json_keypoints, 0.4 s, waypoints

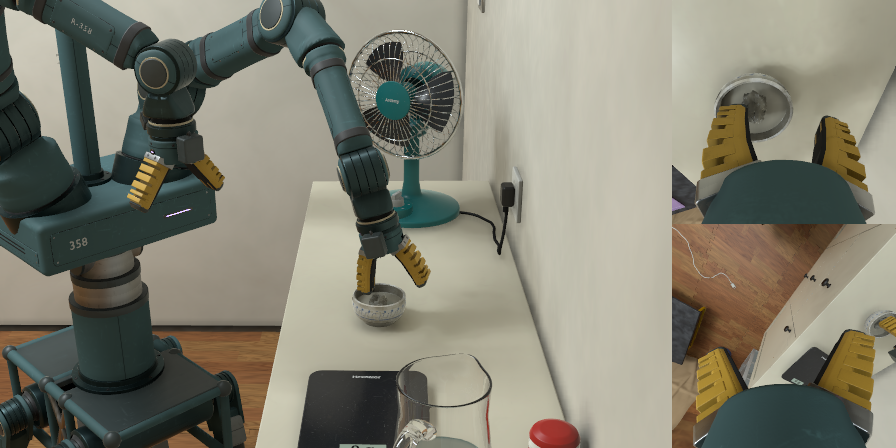R 539 -120 261, 0 0 -100, 0 100 0, 87. L 685 185 70, 22 14 -97, 82 51 26, 67. Camera 1635 -785 727, -69 62 -38, 67 74 -2
{"right": {"points": [539.4, -120.0, 381.4, 539.4, -173.5, 261.4, 539.3, -66.5, 261.4]}, "left": {"points": [659.0, 168.6, 185.5, 720.4, 207.7, 80.8, 649.6, 163.2, 58.4]}}

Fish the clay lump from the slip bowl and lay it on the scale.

{"right": {"points": [538.7, -119.8, 381.9, 538.8, -173.3, 261.9, 538.7, -66.3, 261.9]}, "left": {"points": [658.2, 168.0, 171.1, 720.4, 206.8, 67.0, 650.6, 163.7, 44.1]}}
